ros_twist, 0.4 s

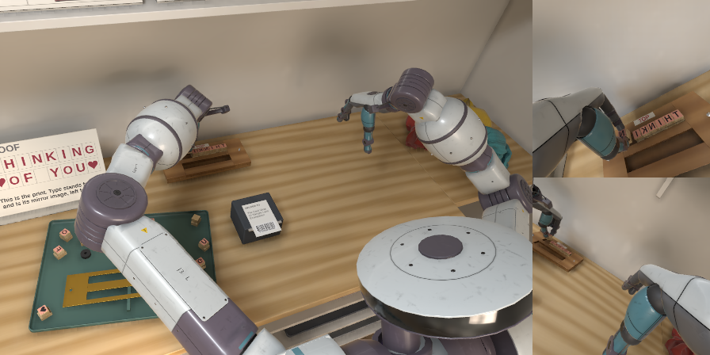R 720 -282 246, 0 0 -100, 100 0 0, 119, tips 21 -14 152, 30 130 154, 6 130 155. L 976 150 78, -8 0 -100, -99 -8 8, 3, tips 21 -41 153, 24 -75 155, 9 -56 79. Base. Camera -13 418 1018, 60 -35 -72, -39 -91 12

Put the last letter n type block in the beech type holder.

right_twist: {linear: {x: 0.000, y: 0.000, z: 0.000}, angular: {x: 0.00, y: 0.00, z: 0.00}}
right_gripper: {position: 0.119}
right_thumb: {thumb_x: 0.000, thumb_y: 0.000, thumb_z: 0.000}
right_index: {index_x: 0.000, index_y: 0.000, index_z: 0.000}
right_middle: {middle_x: 0.000, middle_y: 0.000, middle_z: 0.000}
left_twist: {linear: {x: 0.002, y: -0.004, z: -0.040}, angular: {x: 0.00, y: 0.00, z: 0.02}}
left_gripper: {position: 0.000}
left_thumb: {thumb_x: 0.000, thumb_y: 0.000, thumb_z: 0.000}
left_index: {index_x: 0.000, index_y: 0.000, index_z: 0.000}
left_middle: {middle_x: 0.000, middle_y: 0.000, middle_z: 0.000}
cmd_vel: {linear: {x: 0.000, y: 0.000}, angular: {z: 0.000}}
